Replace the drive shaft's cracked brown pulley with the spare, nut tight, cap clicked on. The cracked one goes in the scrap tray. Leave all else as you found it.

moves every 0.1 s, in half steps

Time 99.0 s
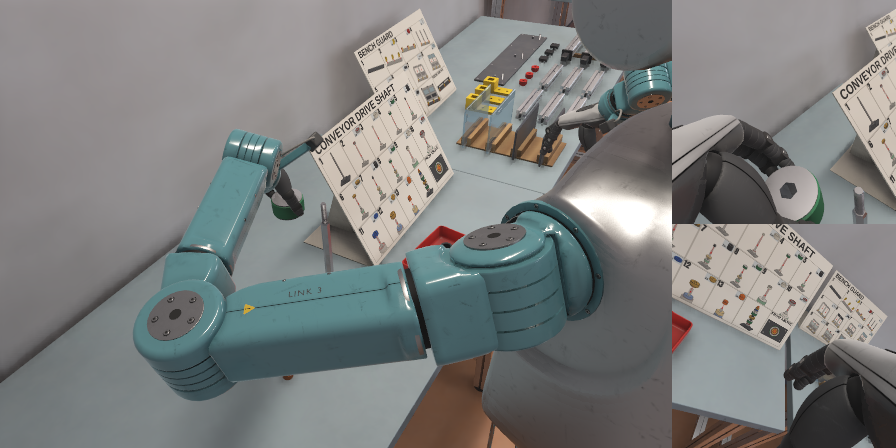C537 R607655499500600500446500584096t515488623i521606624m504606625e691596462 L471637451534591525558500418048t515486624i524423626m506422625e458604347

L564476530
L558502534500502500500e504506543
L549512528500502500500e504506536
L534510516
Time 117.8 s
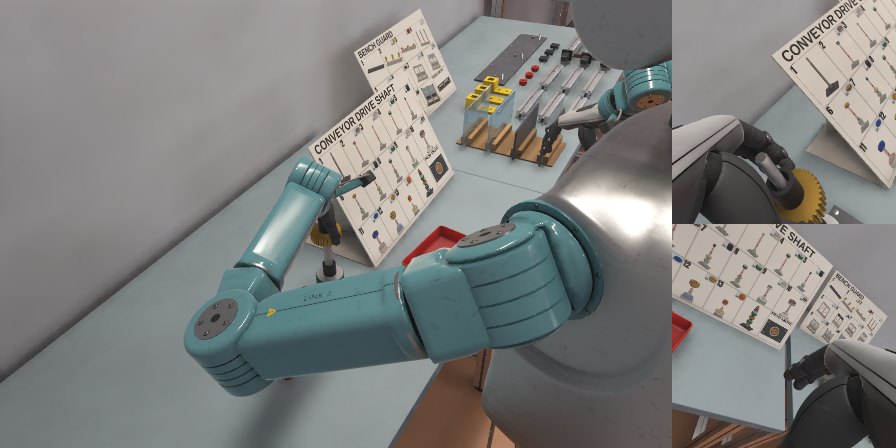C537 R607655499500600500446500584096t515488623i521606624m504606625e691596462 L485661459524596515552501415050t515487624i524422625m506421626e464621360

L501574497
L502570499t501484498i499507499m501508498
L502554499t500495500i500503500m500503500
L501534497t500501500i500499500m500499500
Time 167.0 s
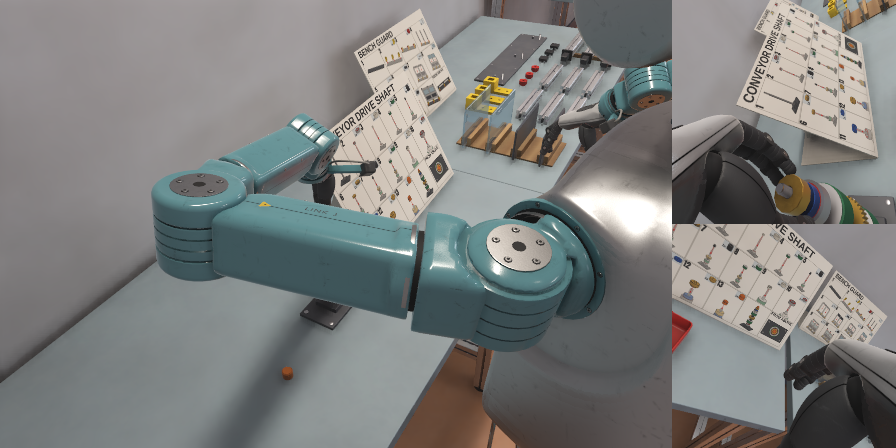C537 R607655499500600500446500584096t515488623i521606624m504606625e691595462 L485648458500600499509499400040t515481624i524426625m506426625e460584369

L499500503502398499500e519498556
L499498503503388501500
L499498503501386502500
L501500502498386501500e548506590
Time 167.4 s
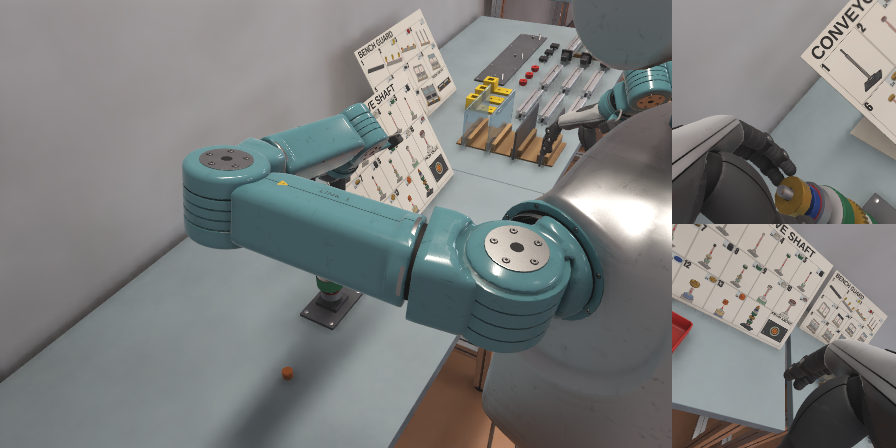C537 R607655499500600500446500584096t515488623i521606624m504606625e691595462 L485648458501600501574500433040t515481624i524426625m506426625e466585383

L500500500498386501500t500499500i500501500
L502500499498390501500t500494500i500506500m500505500e559504581
L503502498497396499500t500489500i500510500m500510500e565476572
L502500499497414499500t501490498i500504499m500504499e560462557
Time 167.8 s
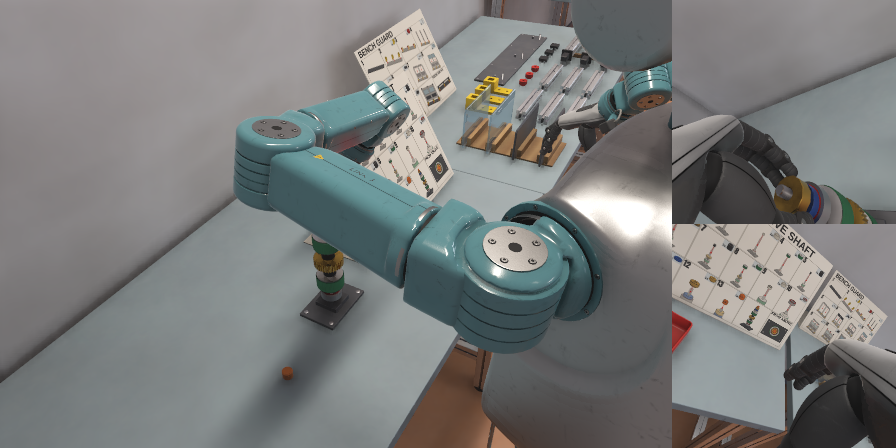C537 R607655499500600500446500584096t515488623i521606624m504606625e691595462 L485648459500600500600500507034t515478624i524429625m506429625e478584399

L500496500500438500500t500502500i500501500m500501500
L500498500500474500500t502490497i499507498m500505498
L500500500500510500500t503475493i498515496m499513496
L500500500500546500500t505463485i498520494m499518493
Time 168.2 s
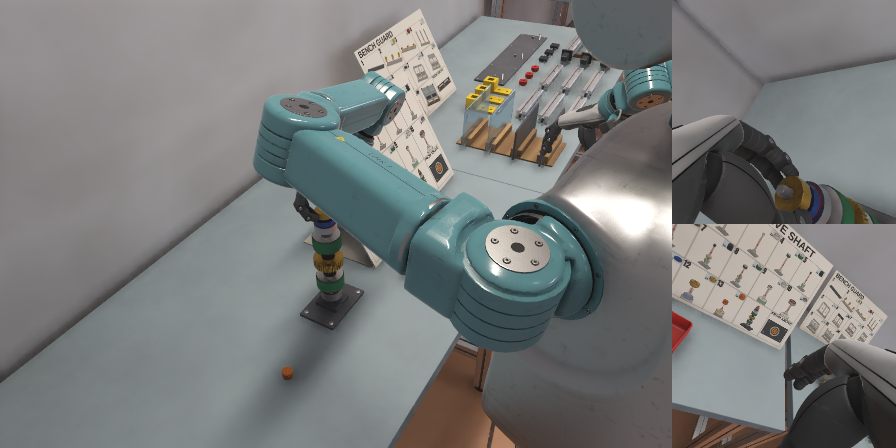C537 R607655499500600500446500584096t515488623i521606624m504606625e691595462 L485648458500600500593500538027t515475624i524433625m506433625e482582403

L500500500500574500500t503471490i498515496m499513495
L498500501500592500500t503474492i498514496m500511496
L498500501500600500500t503471489i498516495m500513495
L500500500500604500500t504467487i498518494m500514494e448486426
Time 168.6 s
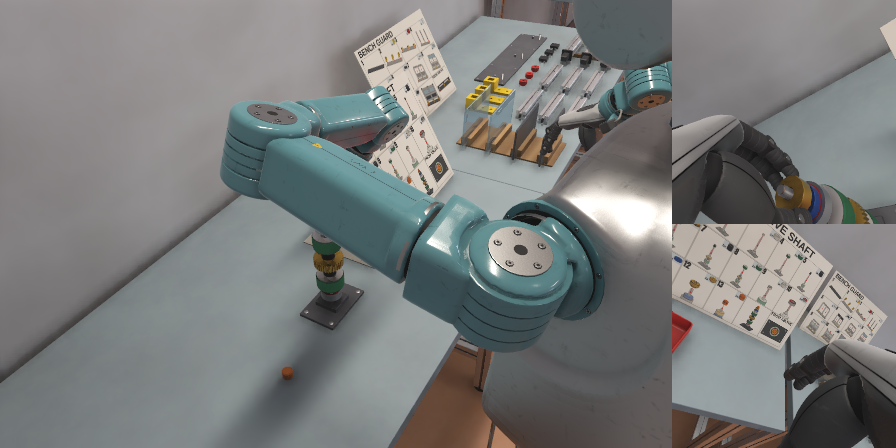C537 R607655499500600500446500584096t515488623i521606624m504606625e691595462 L485648458500600500597500477026t515474624i524433625m506434624e473579393

L501500502500606500500t504464485i497519494m499516494
L501500502500608500500m499516493e455492419
L500500500499608498500i497519493
L500500500499600498500
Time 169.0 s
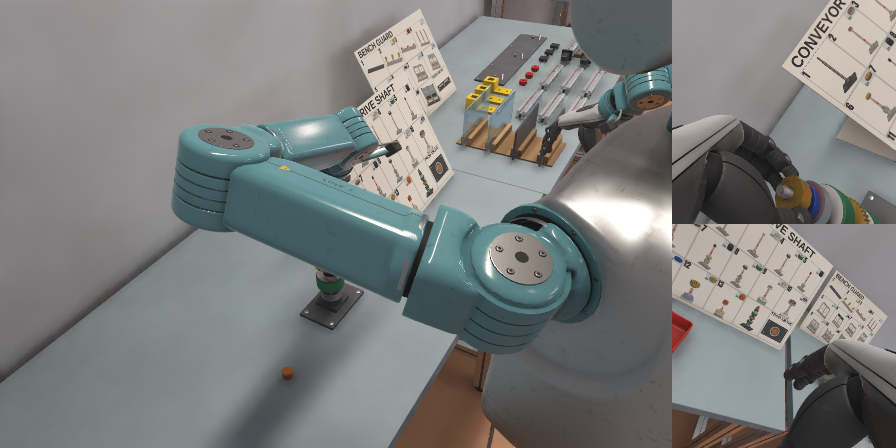C537 R607655499500600500446500584096t515488623i521606624m504606625e691596462 L485648458500600499552500415025t515473624i523433625m506434625e464577376

L500500500500590500500e483502454
L502502499500584500500
L500502500500576500500
L500500500501570497500
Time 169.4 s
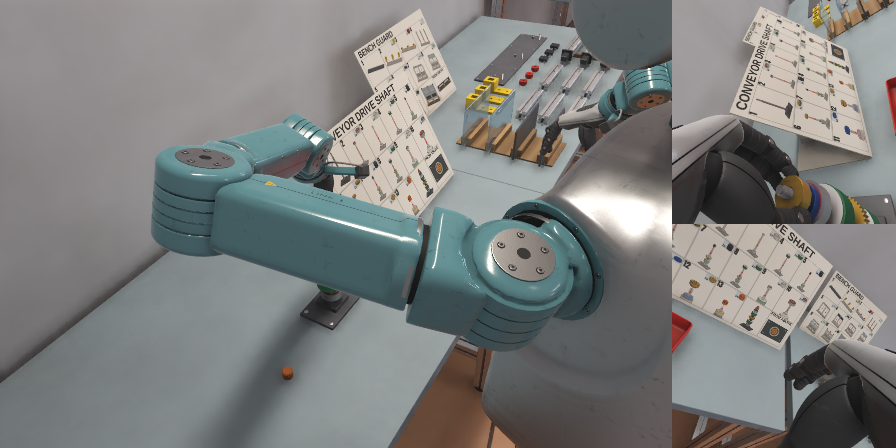C537 R607655499500600500446500584096t515488623i521606624m504606625e691595462 L485648458499600499493499400025t515473624i523433625m506434625e461578369

L500500500500564500500
L500500500500554500500e494542499
L500500500500544500500
L500500500500540500500
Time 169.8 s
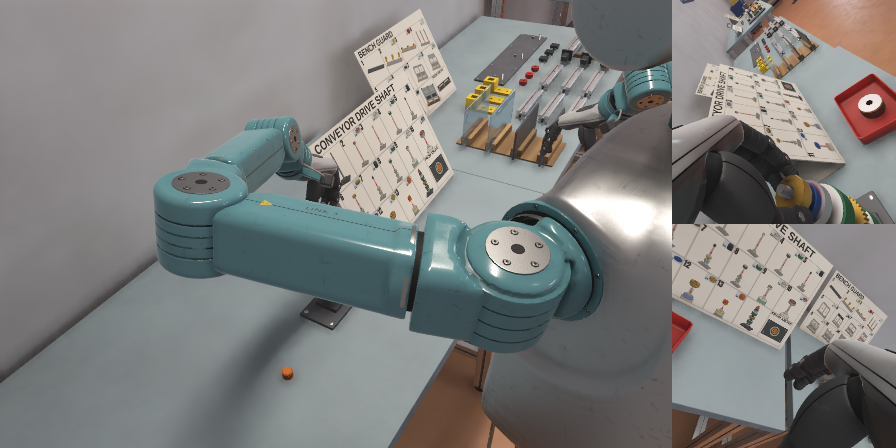C537 R607655499500600500446500584096t515488623i521606624m504606625e691595462 L485648458500600500455500411025t516473624i523433625m506434624e460585369

L502500499500538500500
L502500499500538500500
L503500498500540500500
L503500498500540500500t498466485m500514494
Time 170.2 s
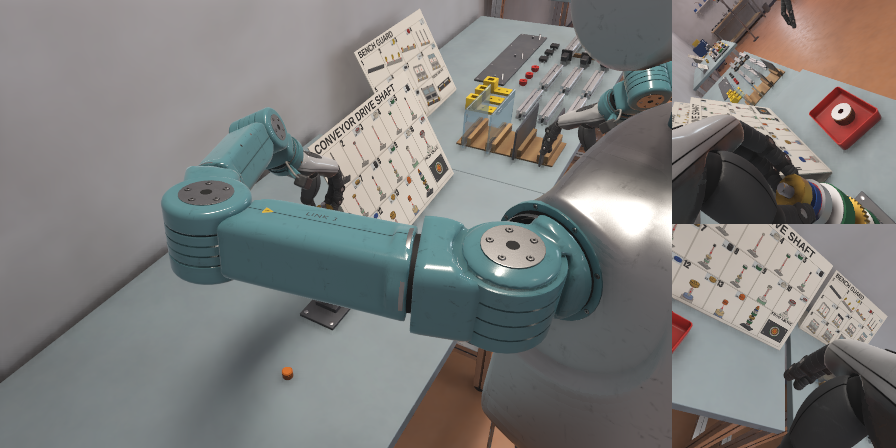C537 R607655499500600500446500584096t515488623i521606624m504606625e691595462 L485648459500600500433500426024t520473624i523432625m505435624e461589372

L503500498500540500500
L503500498500540500500
L504500500500540500500e514504534
L504500500499540503500t495467486
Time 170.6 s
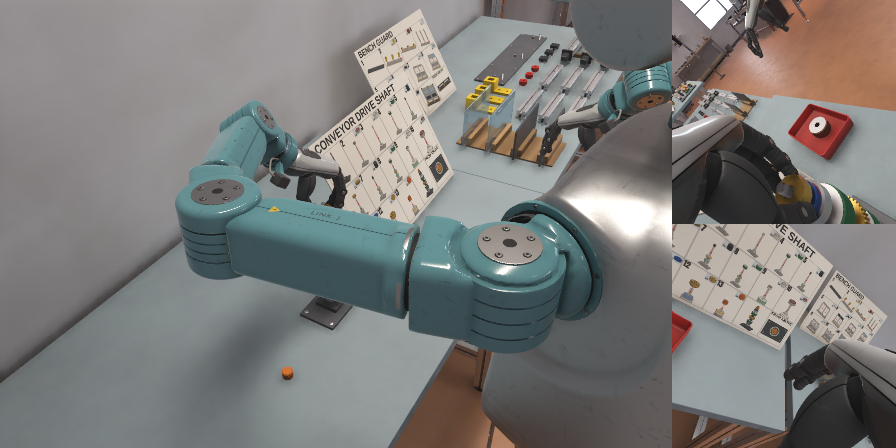C537 R607655499500600500446500584096t515488623i521606624m504606625e691595462 L485648459501600500415501447023t521472623i523433625m504435624e463592378

L503500498499540503500
L503500498498540501500
L503500498498542501500t495479493i499513497m501508497
L503500498498542501500t499496499i500502499m500501499
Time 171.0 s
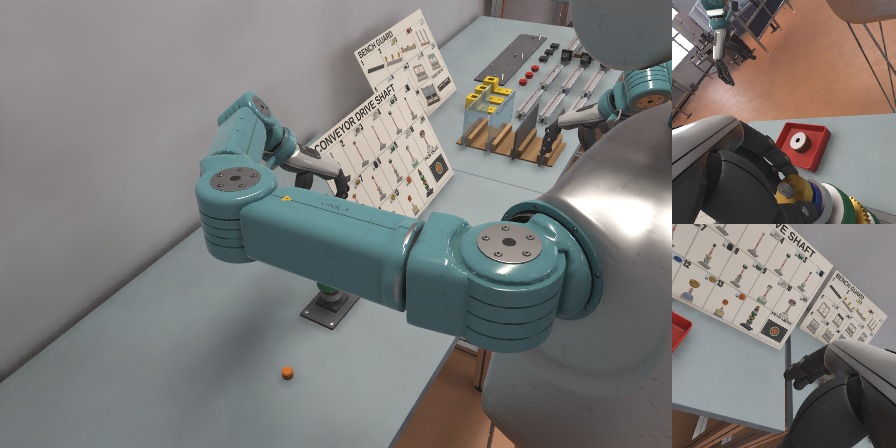C537 R607655499500600500446500584096t515488623i521606624m504606625e691595462 L485648459501600500404501472024t522473624i523432625m504436624e467593386

L502500496498536501500t499501500i500499500m500499500
Lt497501500i500498500m500499500
Lt498501500i500497500m500498500
Lt498502500i500497500m500498500
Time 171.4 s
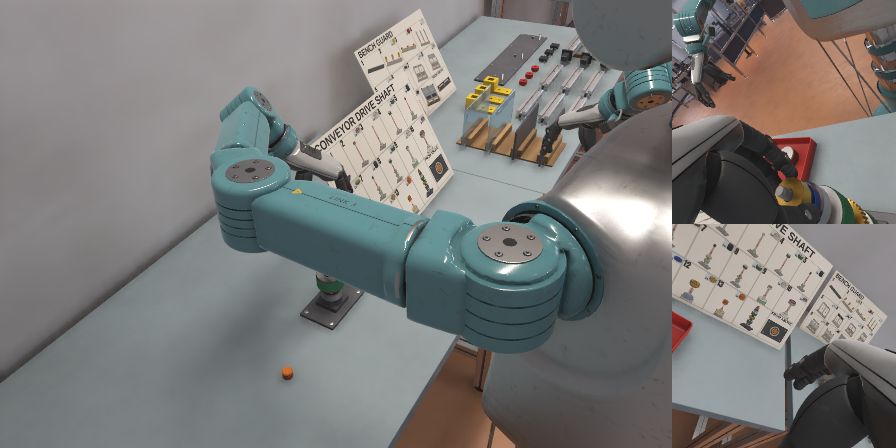C537 R607655499500600500446500584096t515488623i521606624m504606625e691595462 L485648458501600500401501488029t523475624i523430625m504433624e470594390

Lt496508500i500493500m501492500
L500500500t494510500m502490501
Lt495506500m502493501
hold
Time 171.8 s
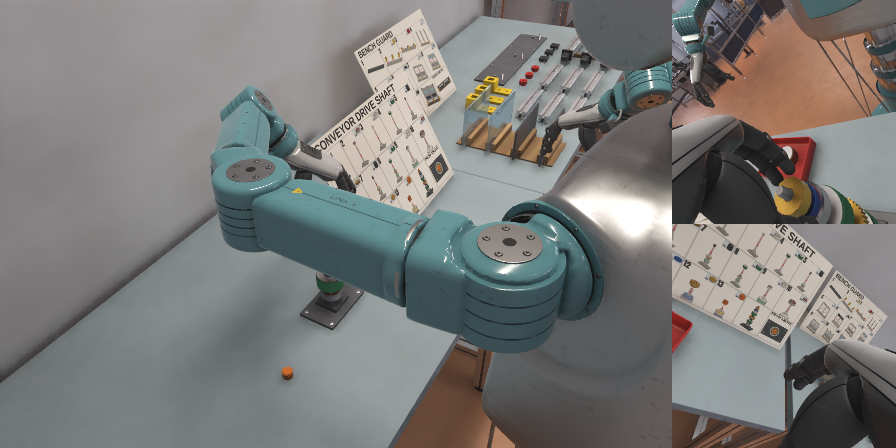C537 R607655499500600500446500584096t515488623i521606624m504606625e691595462 L486648458500600500401500488045t517484624i523424625m506424625e470594390

L500494500t498499500i501500500
L500476500
L499458498
L500450496500496500500e494468490
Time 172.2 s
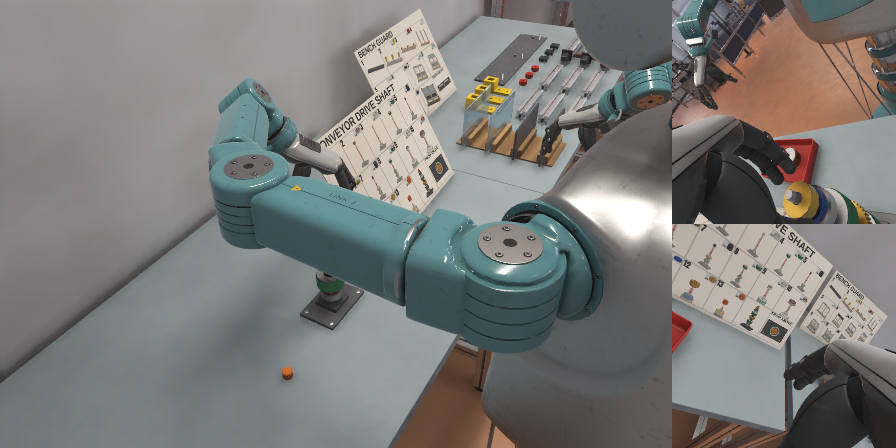C537 R607655499500600500446500584096t515488623i521606624m504606625e691595462 L485643458500600500401500488045t515483624i524424625m506424625e470592390

L497458481500490500500t500496500i500505500m500505500
L493480455500480500500
L489508431500466500500t500496500i500504500m500505500
L486532419500452500500t500500501i500501500m500501500
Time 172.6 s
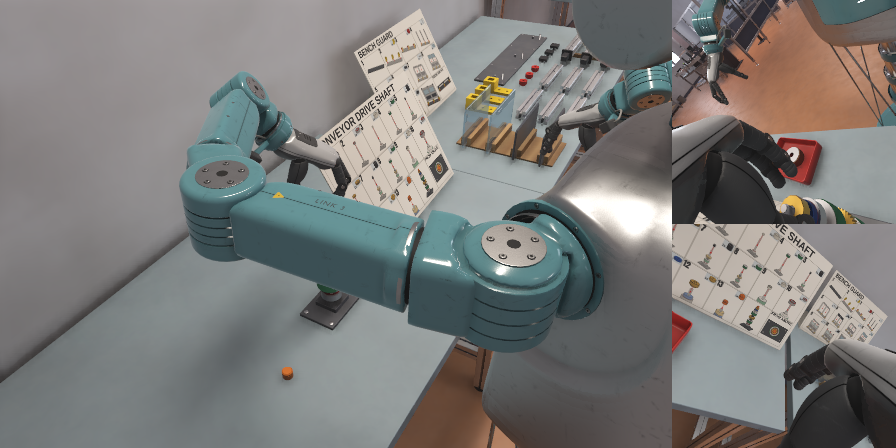C537 R607655499500600500446500584096t515488623i521606624m504606625e691595462 L484639450499600500404499473036t515479624i524428625m506428625e463588377

L485544421500444500500t501489498i499506499m500506498
L488548434501440497500t500498500i500501500m500501500
L491548444501438497500m500499500e488504396
L490548454500438500500
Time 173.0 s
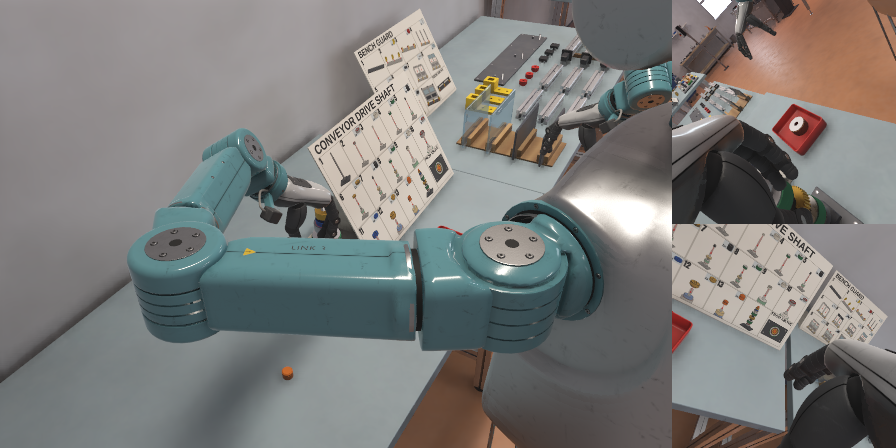C537 R607655499500600500446500584096t515488623i521606624m504606625e691595462 L481649435500600500424500435030t516476624i524430625m506430625e457591352

L489546460500438500500
L489546464500438500500
L491546468500438500500
L491548470502438499500
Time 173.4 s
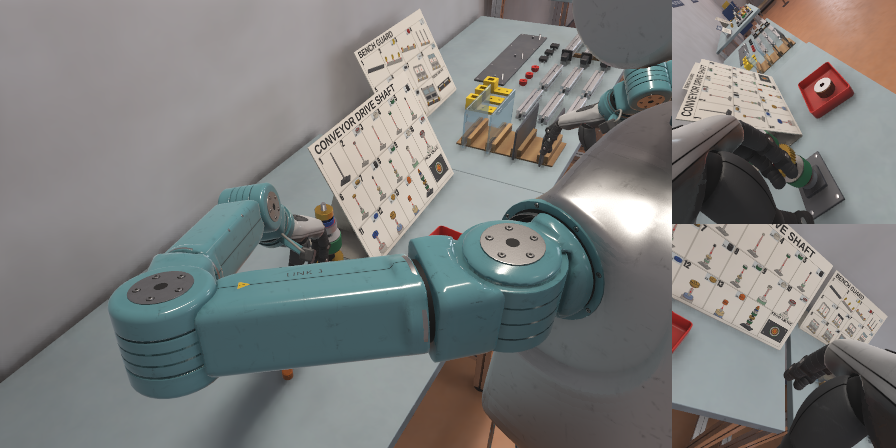C537 R607655499500600500446500584096t515488623i521606624m504606625e691595462 L479659428499600499461499408033t515477624i524430625m506429625e458592338

L489552471502438499500
L488556474500438500500
L488560474500436500500
L484568475500436500500
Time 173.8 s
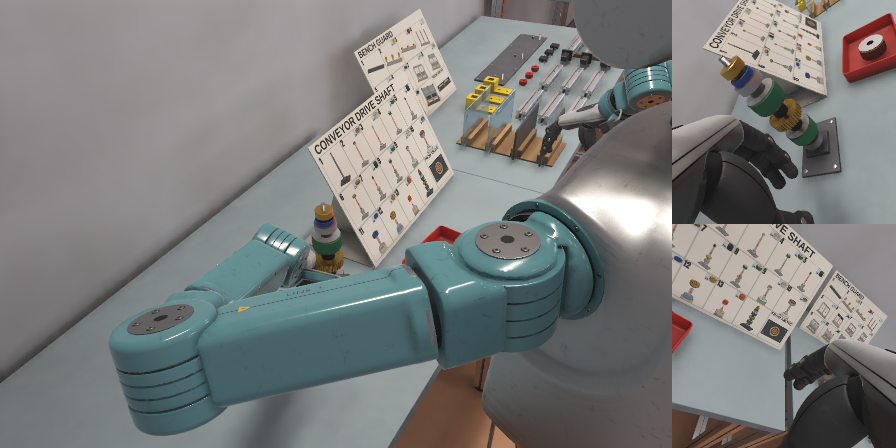C537 R607655499500600500446500584096t515488623i521606624m504606625e691595462 L477671422500600499505499400033t515477624i524430625m506429625e459596332

L483578473502438499500
L481586470503442501500
L480584468501452502500e503536512
L484564472501466502500
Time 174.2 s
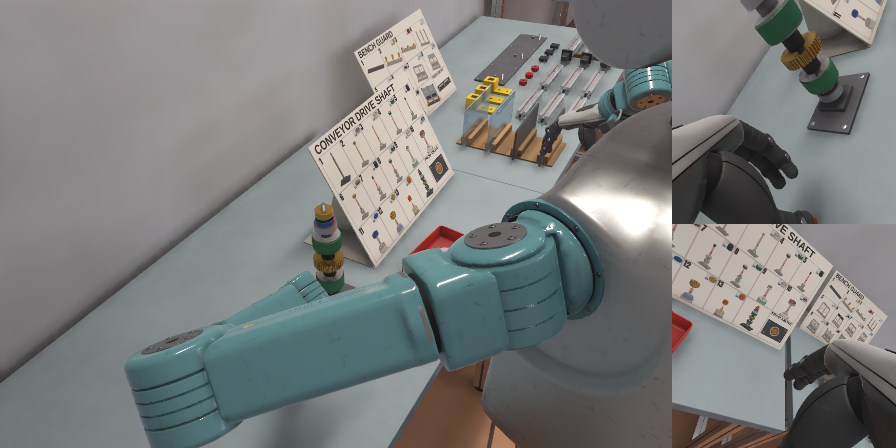C537 R607655499500600500446500584096t515488623i521606624m504606625e691595462 L473686416501600500541500409033t515477624i524430625m506429625e460604333

L489540479501480502500
L495518489
hold
hold
hold
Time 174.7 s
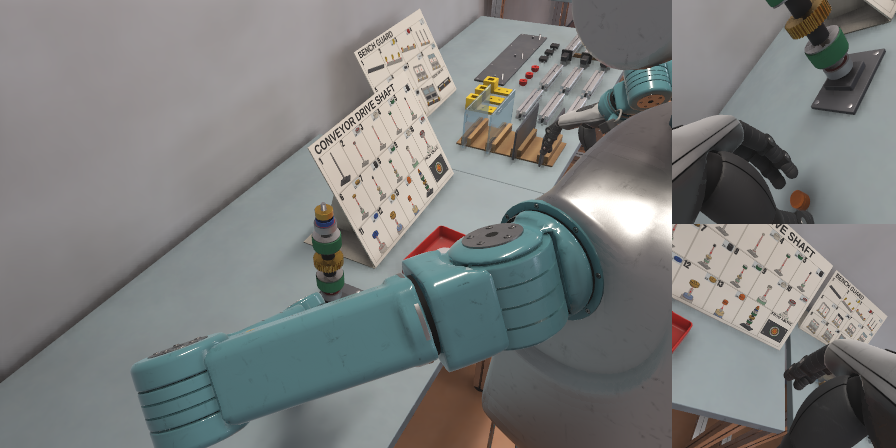C537 R607655499500600500446500584096t515488623i521606624m504606625e691595462 L471693413500600500552500415033t515477624i524430625m506429625e460607334

hold
hold
L501500502
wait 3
L488512503
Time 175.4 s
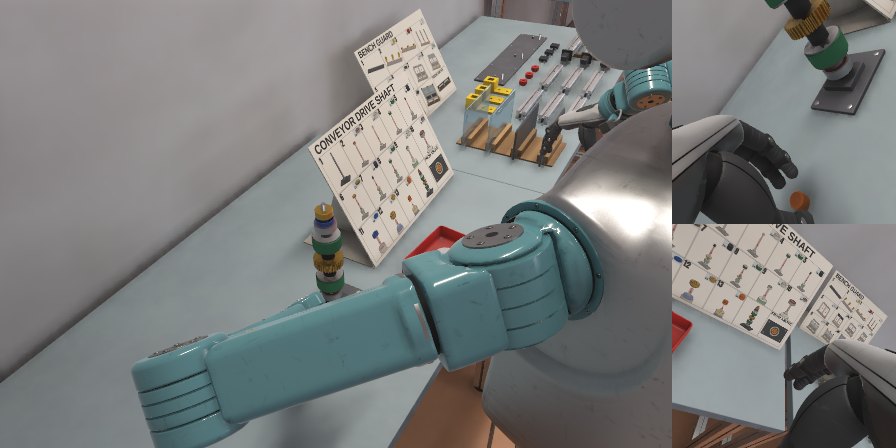C537 R607655499500600500446500584096t515488623i521606624m504606625e691595462 L472693413500600500552500415033t515477624i524430625m506429625e460607334

L475524509
L470536512
L471540511t500498500i500503500m500502500
L483538506t500496500i500505500m500504500
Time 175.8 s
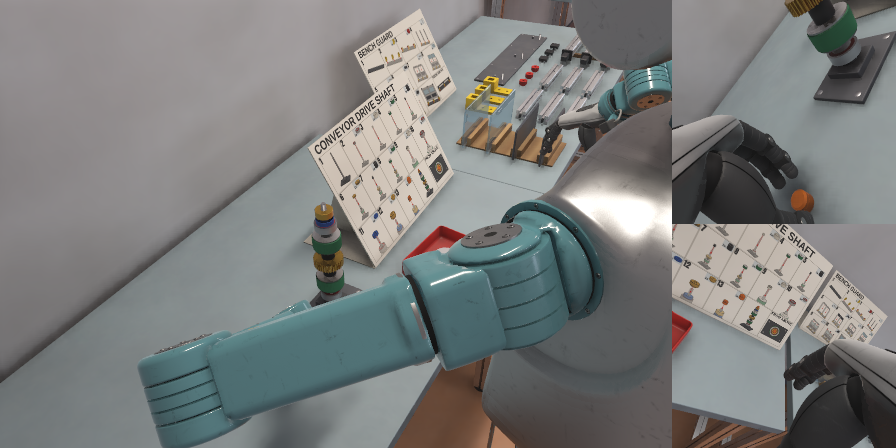C537 R607655499500600500446500584096t515488623i521606624m504606625e691595462 L466700415500600500552500415032t515477624i524430625m506429625e460609337

L494532502i500505500
L500518500500500500500t500496500i500505500m500504500
Lt500497500i500505500m500504500
Lt500497500i500505500m500504500
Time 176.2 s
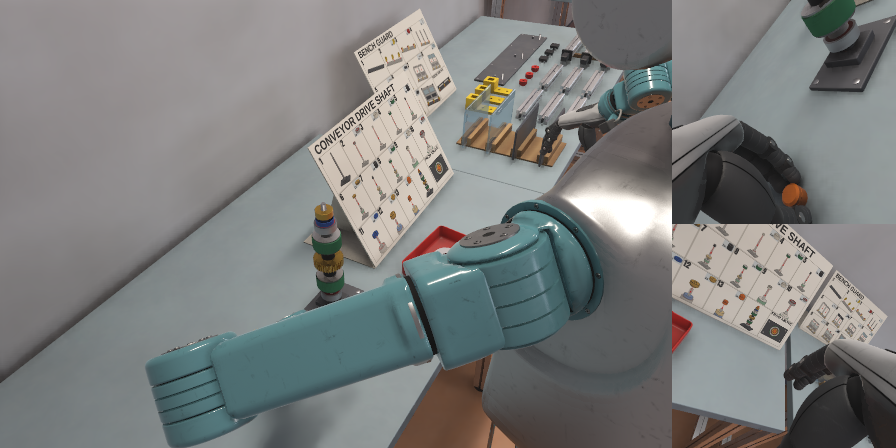C537 R607655499500600500446500584096t515488623i521606624m504606625e691595462 L465704415500600500552500415022t516472624i524436625m506434625e461612338

Lt499497500i500505500m500504500
Lt499496500i500505500m500504500
Lt500496500i500504500m500504500
Lt500501500i499501500m500504500
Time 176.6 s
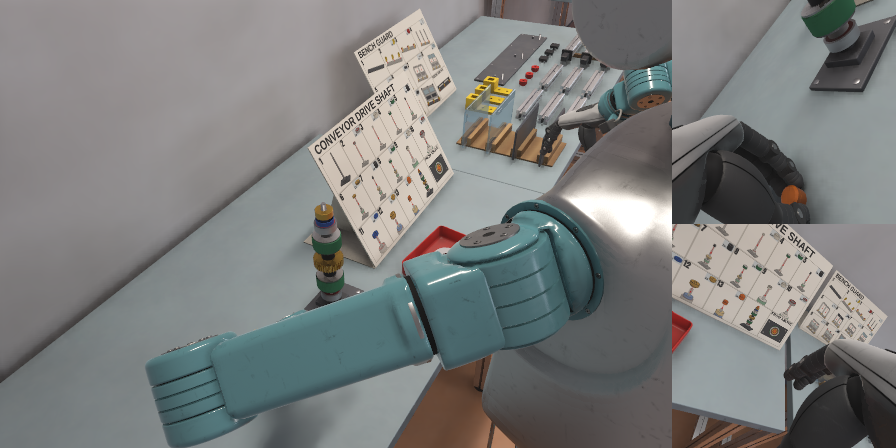C537 R607655499500600500446500584096t515488623i521606624m504606625e691595462 L465704415500600500552500415014t515470625i524442626m506439625e461612338

Lt501495499i499503499m500502499
L500490500t501488497i499506498m500503498
L501470502t502483495i499508497m500505497
L502442503
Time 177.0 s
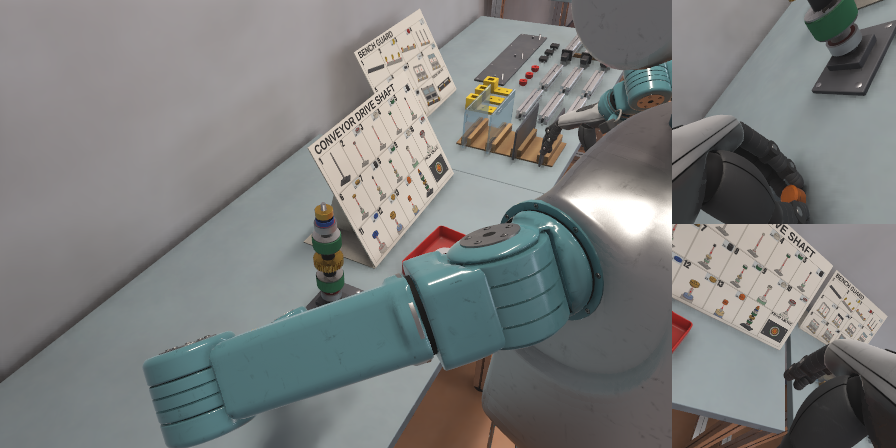C537 R607655499500600500446500584096t515488623i521606624m504606625e691595462 L465701415500600500552500415012t515468624i524443626m506439625e460610337

L503414508t501485495i498509497m500508497
L507396515e494452483
L508390521
L512392526
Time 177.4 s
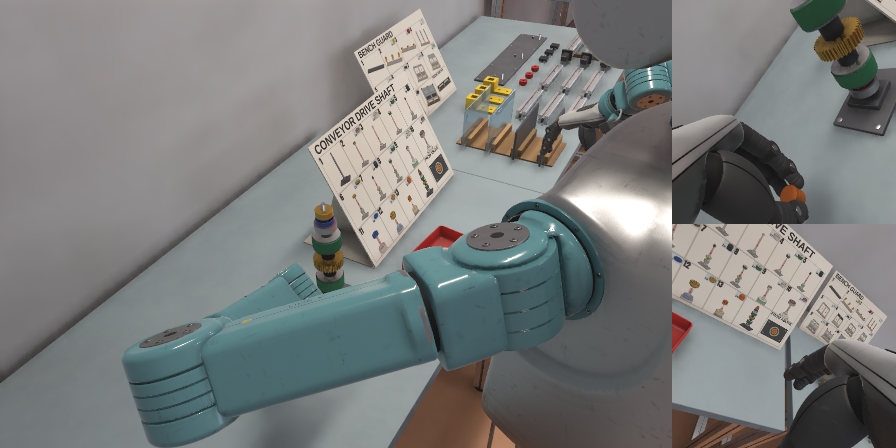C537 R607655499500600500446500584096t515488623i521606624m504606625e691595462 L467681418500600501552501415011t515467624i524444625m507439625e459601333

L514394529
L517396537
L520398542
L524402549e492470548
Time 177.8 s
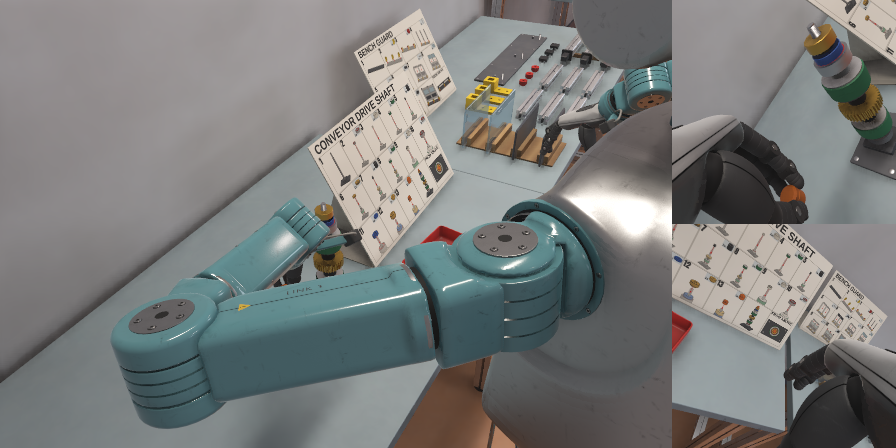C537 R607655499500600500446500584096t515488623i521606624m504606625e691595462 L470659425500600500552500415011t515467624i524444625m507439625e458596336

L526408555e493464559
L529418567
L533430578
L540452588
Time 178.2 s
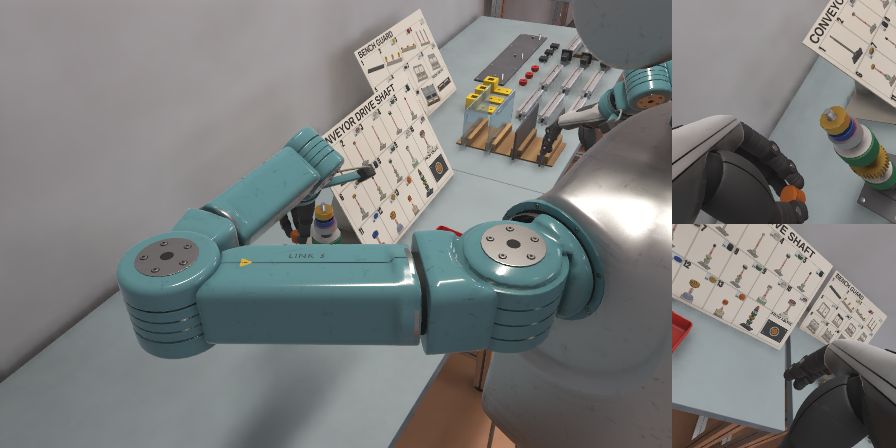C537 R607655499500600500446500584096t515488623i521606624m504606625e691595462 L476641439500600500552500415011t515467624i524444625m507439625e457589351

L544478595
L541494586
L530502566e519496571
L518504539e515496545
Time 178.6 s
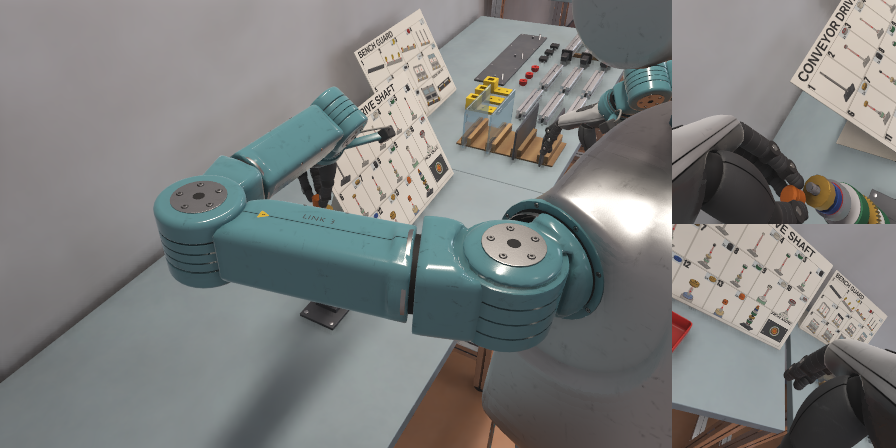C537 R607655499500600500446500584096t515488623i521606624m504606625e691595462 L484638456500600499552499415011t515467624i524444625m507439625e461587371

L508502516
hold
hold
hold
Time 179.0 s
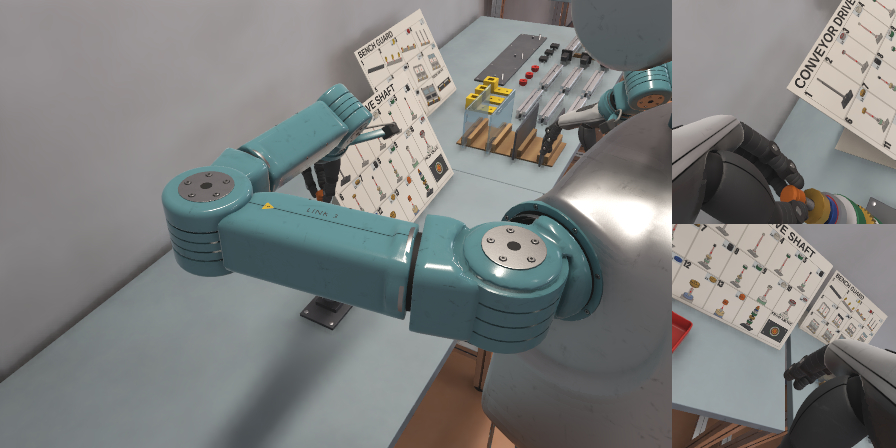C537 R607655499500600500446500584096t515488623i521606624m504606625e691595462 L486639458500600500552500415011t515467624i524444625m507439625e461587373

L501508502498500501500
L501514502
L501516502498500501500t503485495i498507497m499509496
L500512500
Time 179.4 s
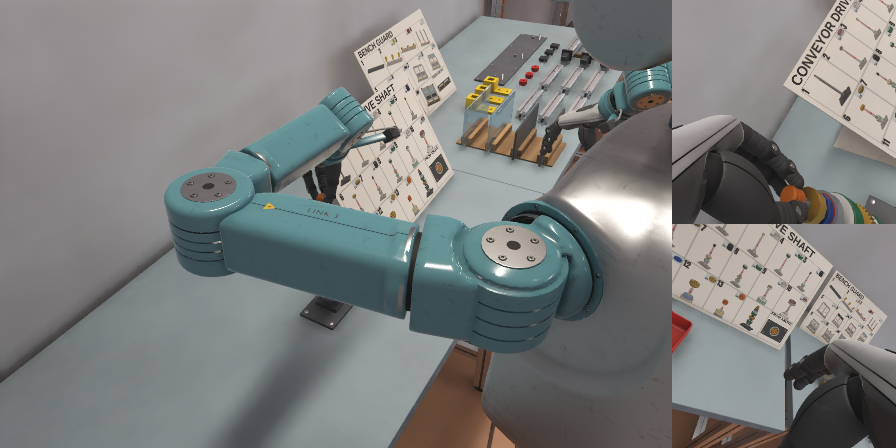C537 R607655499500600500446500584096t515488623i521606624m504606625e691595462 L486641459499600499552499415011t515467624i524444625m507439625e462588374

L500508500
hold
hold
hold
L500504500t501493498i499504499m500504498
